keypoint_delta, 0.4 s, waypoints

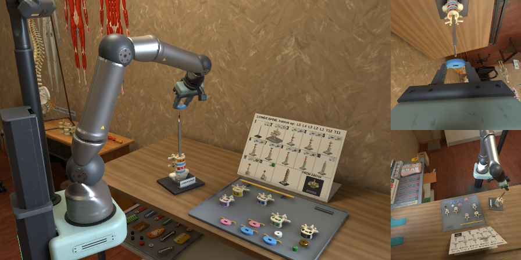R -61 383 1410, -36 79 50, -81 0 -59, 45. Base. Camera 754, 0 33 94, 100 1 0

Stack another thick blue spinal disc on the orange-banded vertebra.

R491652511495501496506501504 B500500500
